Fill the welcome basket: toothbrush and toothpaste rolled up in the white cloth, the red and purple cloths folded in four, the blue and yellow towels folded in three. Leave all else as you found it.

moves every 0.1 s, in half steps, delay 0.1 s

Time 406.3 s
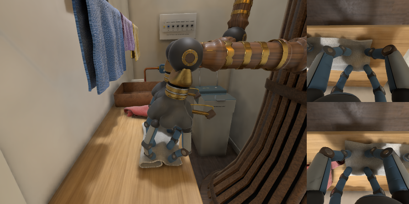C521 R507578388480598500430486430058t500461679i539500679m499539679r461500679e600499455 L505577346479598507568519429057t500539678i538500679m498463678r462500679e623501349

R502502502t500502500i497500500m501497500r502500500 L504506499515504497500t500498500i498500500m503499502r502500500
Rt500504499i495500499m501496499r504500499 L504504501509504498500i496500499m501504499r504500499
R502502502500500500500t500508497i488500496m501490497r511500496 L504504503502502498500t500494498i490500497m501511496r510500497
R500502502t500512495i483500493m501483494r517500493 L502504502498500500500t500490496i484500494m500517493r516500494
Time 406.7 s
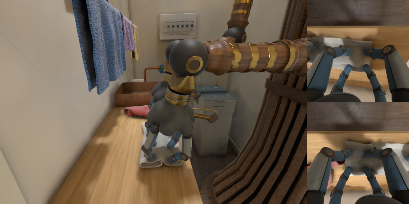C521 R507578388480598500430486430053t500464678i536500678m499537678r464500678e600499455 L505577346480597517566526430055t500537678i536500678m500462679r464500678e623501348

R499502504500500502500t500511496i485500494m500484494r516500494 L502504502498500502500t500489495i484500493m500519492r516500493
R500500502i490500496m500488495 L502504500t500492497i489500495r511500495
R500500502502500502500t500504499i494500498m500493497r505500498 L500502500500500502500i494500498m499511496
R498500502501500504500t500503500i495500499m500495499r503500500 Lt500498500r503500500
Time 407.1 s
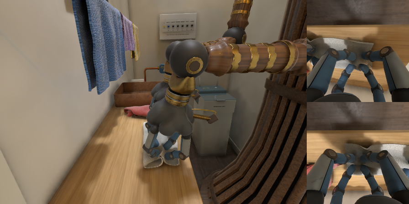C521 R506578388479598500431485430025t500476674i520500673m500521672r480500672e601499455 L505577346479596517566527429029t500525674i520500672m500477673r480500672e623501348

Rt500503500i496500499r503500500 L500502498498500502500t500498500m500506498
R498498502t500503500i496500499m500496500r503500500 L500502500t500497500i496500499m500507498r503500500
R498498502500500502500t500503499i496500498m500496499r504500499 L500502500500500502500r503500499
R498500502t500503499i496500499m500496499 L498502500t500497500i496499499m500507498r503500499
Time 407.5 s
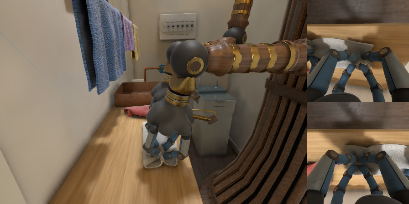C521 R505578388477597500431483430018t500480674i517500672m500517672r484500672e601499455 L504577346477596517565528429024t500523674i519501672m500479673r483500672e623501348

Rt500503499i496500499m500496499r503500499 L498502500t500497499i495499499m500507498r504500499
R498500502500500502500i496500499r503500499 L498504500t500496499m500508497
R498500502i495500498 Li494499498r504500499
Rt500503500m501496498r503499499 L500504500498500502500t500496499m500508497
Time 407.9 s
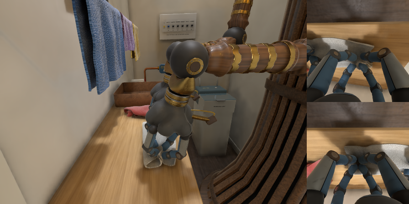C521 R505579388476597500431483430015t500482673i516500673m499516672r485501672e601499455 L503577346477596517565528429023t500522675i518501673m500480674r484500672e623501348

R500498502 Li494499498m500509497r504500499
Ri495501498r504499499 Lt500496498r505500498
R500500502t500503499i494501498m501495498 Lt500495498i493500498
Rr504499499 Li493500497m501510496
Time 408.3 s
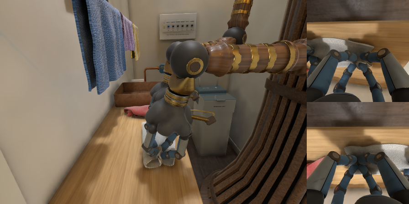C521 R505578388476597500431483430013t500483674i515499673m499515672r486501672e601499455 L503577346476596516565528429022t500522675i517500674m499480675r485500673e623501348

Rt500504498r505499498 Lr505500498
Ri494501497m501494498 Lt500494498i493500497
Li492499496m501510495r506500497
Ri493501497r505498498 Lm501511495
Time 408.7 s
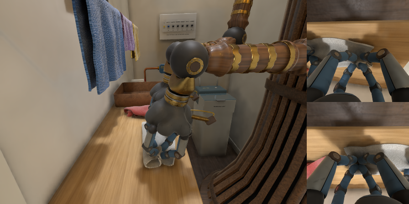C521 R504579388476597500431483430011t500484674i515499673m499515673r487502673e601499455 L503577346476596516565528429021t500521676i517500674m499481675r485500673e623501348

Lt500494497r506500497
Rt500504499m501494497 Li491500496
hold
Ri493501496r506498497
Rt500505498i492501496m502493497 Lm501512495r507500497
Lm501511495r506500497
R504500501t500501499i497501499m502497499r502498499 Lt500496498i496500498m501507497r502500499
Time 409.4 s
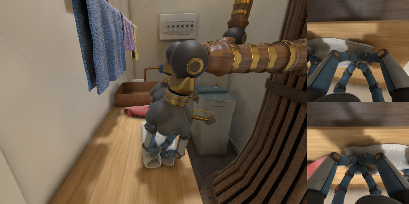C521 R504579388476597500431483430011t500484675i514499674m498515674r487502673e601499455 L503577346476596516565529429020t500521676i517500674m499481676r486500674e623501348

Rt500494502i505501502m502505502r494498503 L506506499t500503501i505499502m501498501r493500503
R506500501t500488503i513501504m501512504r486498505 L508504500500500498500t500507503i511499505m501491503r487500505
R506498501500500498500t500491503i512501504m501511504r487498505 L508504502t500507503i511499505m501491503r486500505
R506498501t500491502i513501503m501515504r484498504 L508504502498500498500t500507502i512499504m502489503r488500503
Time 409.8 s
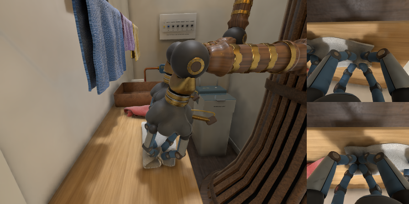C521 R505579388476597500431483430025t500476678i522499677m499521676r479501676e601500455 L503577346476596517565529429030t500526678i524500677m498476677r477500677e623501348

R506498501t500496501i506501502m501512504 L509504504499500496500t500503500i509500502m503491503r495500501
R508500502500500498500t500493501i507500501m501515503r487499502 L509502504t500505500i507500500m503489502r495500500
R506500501t500495500i503500500r494500500 L507500504498500498500t500502500i501500499r498500500
R506500501501500496500t500491500i506500500m501513501 L506500501499500496500t500505500i503500499m502490500r495500500
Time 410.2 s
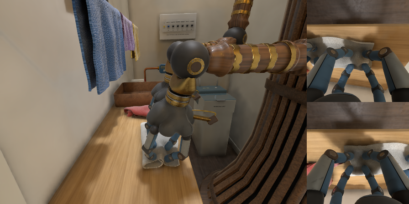C521 R506578388477597500431484430046t500469678i531500679m499534679r463500680e601500455 L505577346478596516566527430047t500532679i534500679m500465679r468500679e624501348

R506500501499500496500t500494500m501509501r502500499 L506500501i501500500m502494501r497500500
R504498501t500491501i508500501m502511501r498500500 L506500501501500496500t500508500i505500500m502492500r494500500
R504498501500500498500t500492501m502509501 L506498501i503500500m501495500r497500500
R506494501501500496500t500491501i508500500m501510500r496500500 L504494501498500498500t500507500i504500500m501495500r496500500
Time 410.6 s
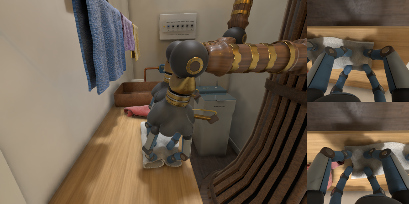C521 R507578388480598500430486430064t500460679i538500679m500543679r462500679e601499455 L506577346481597517566525430060t500538678i537500679m501458679r463500679e623501348

R504490501t500493500i507500500m501508500r496500500 L504492503496500499500i502500500
R504482501500500498500t500497500m501507500r496500500 L502484502494500501500t500501500m501499500
R504476501499500496500i503500500m500506500r495500500 L502478500494500501500t500498500i496500499m500503499r504500499
R504474501t500501500m500499500 L502476498494498501500t500493499i490500497m499510497r510500497
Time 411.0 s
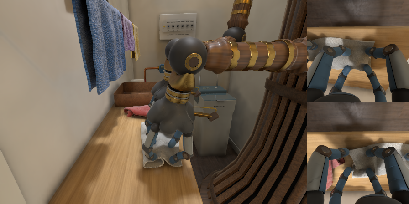C521 R508575388483598500430487430078t500454679i544500679m501551679r458500679e600499455 L506574346481597513567523429065t500541678i538500679m501456679r462500679e623501348

R502478502500500498500t500499500i503500500m499497500r495500500 L502476498494498499500t500490497i484500494m499516495r516500494
R502484500501500496500 L503476496494498499500t500501501i505500501m499501501r495500501
R499488496501500496500t500497500i503500500r496500500 L506478491494500501500r490500503
R496490489501500496500t500496500i504500500m500501500r496500500 L509480484496500501500
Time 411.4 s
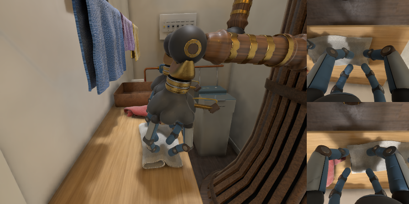C521 R508571388485599500430489430077t500453679i547500679m500549679r453500679e599499455 L506570345481598509568520429052t500536678i532500677m500465677r468500677e624501349

R495492485499500494500t500498500i502500500 L511478476496500501500
R492492478499500494500t500496500i505500500m500504500r495500500 L515478468495500503500
R491492476499500494500t500498500i502500500m500502500r498500500 L518478463495498503500
R489492471499500494500t500495500i506500500m500506500r495500500 L521478457495498503500
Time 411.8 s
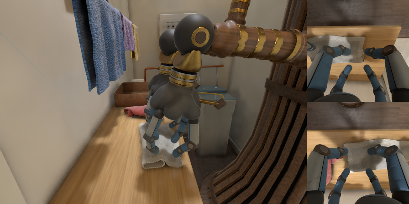C521 R506570383489599500429492430083t500449679i551500679m500551679r449500679e592497451 L509565338479598505567518428059t500540679i539500679m500461679r461500679e627501349

R488494469499500494500t500498500i502500500m500502500r498500500 L522478453495498503500
R490494469499500494500t500494500i506500500m500506500r494500500 L524480452495500503500
R489494471499500494500t500498500i502500500m500502500r498500500 L526480452
R489494473499500494500t500494500i506500500m500506500r494500500 L526480454498498502500
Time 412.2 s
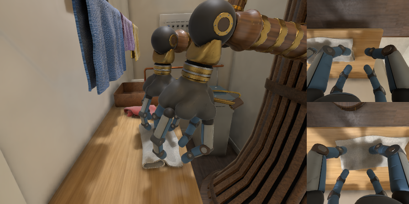C521 R504569376494600500429495430093t500443679i556500679m500556679r444500679e584494446 L513561327477597502567518428060t500540679i540500679m500461679r461500679e631500350

R492496478499500494500t500499500i502500500m500502500r498500500 L524480454498498502500
R493498482t500494500i507500500m500507500r493500500 L523484458498500502500
R494498489500500498500t500498500i502500500m500502500r498500500 L524484462498500502500
R497500493500500498500t500494500i507500500m500507500r493500500 L525484466
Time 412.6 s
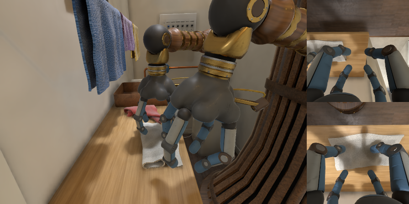C521 R501568371498600500429499430104t500438679i561500679m500561679r439500679e579492443 L519557316475597501567518428060t500540679i540500679m500461679r461500679e634500350

R497502495498500498500t500498500i502500500m500502500r498500500 L527484467
R496504497t500494500i506500500m500506500r494500500 L527486467
R498508498t500498500i502500500m500502500r498500500 L524488470
R500508498t500494500i506500500m500506500r494500500 L521490476
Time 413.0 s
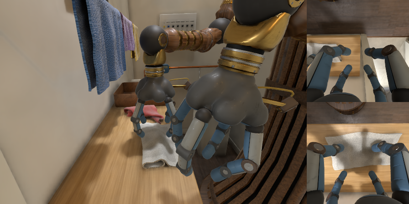C521 R500570370499600500429499430112t500434679i566500679m500566679r434500679e577491441 L524554309475597501567518428060t500540679i540500679m500461679r461500679e636499351

R500504500500500498500 L518490481
R502502500 L512494492
hold
R502498502
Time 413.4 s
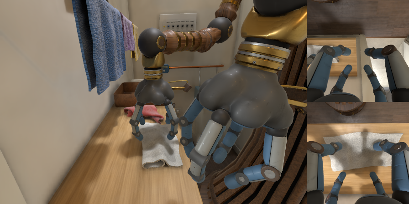C521 R500571369500600500429500430121t500429679i570500679m500570679r430500679e576490441 L526553305475597501567518428060t500540679i540500679m500461679r461500679e636499351

hold
hold
L502498500
hold
L502498500
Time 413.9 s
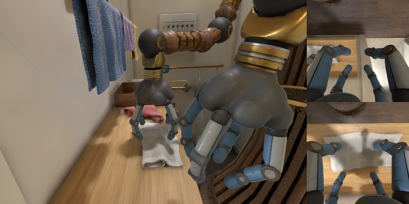C521 R500571369500600500429500430121t500429679i570500679m500570679r430500679e576490441 L526553305475597501568518428060t500540679i540500679m500461679r461500679e636499351

hold
hold
R497502504500496500500t500498500i502500500m500502500r498500500 L520494500e510498512
R493504505500492498500 L535492499500500502500
Rt500499500 L526494501
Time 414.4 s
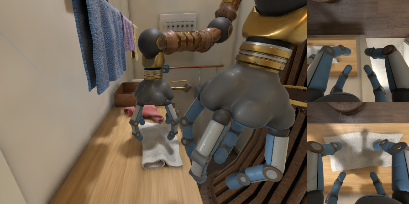C521 R499571370500600500430501428123t500428679i571500679m500571679r429500679e575489440 L529552305475597501568518428060t500540679i540500679m500461679r461500679e639499353

R501500504498498500500 Le510498490
hold
Le506500483
Rt500499500i502500500m500501500r498500500 L502498500
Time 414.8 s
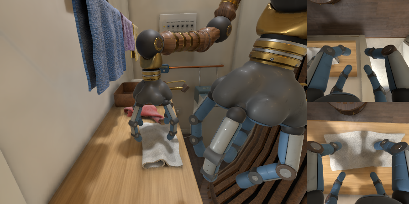C521 R499572370501600500432500427124t500428679i572500679m500572679r428500679e575489441 L531552305475597501567518428060t500540679i540500679m500461679r461500679e641498351

R499502504500496500500t500498500m500502500 L522494500500500502500e522496494
R495508505500490498500t500499500 L549490500e548488506
R495510505501490496500t500498500i502500500m500502500r498500500 L559490502499500504500e560482506
R497512504 L559490502499500504500e564478499
